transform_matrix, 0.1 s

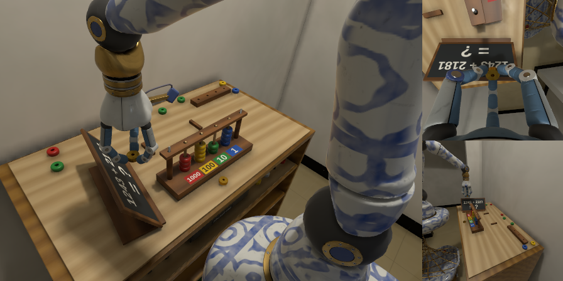R 429 118 198, 0 1 -100, -76 65 1, 20, tips 0 -18 146, 16 9 146, -15 9 146. Base. Camera 75 305 570, 49 -59 -64, -71 -70 10
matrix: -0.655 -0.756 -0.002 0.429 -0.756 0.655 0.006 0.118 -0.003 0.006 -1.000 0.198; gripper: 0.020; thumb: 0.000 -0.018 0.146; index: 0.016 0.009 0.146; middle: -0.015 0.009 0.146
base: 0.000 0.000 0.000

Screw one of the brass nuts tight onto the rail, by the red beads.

matrix: -0.349 -0.937 -0.004 0.437 -0.937 0.349 0.005 0.057 -0.003 0.006 -1.000 0.193; gripper: 0.005; thumb: 0.000 -0.006 0.140; index: -0.001 0.000 0.137; middle: 0.001 0.000 0.137
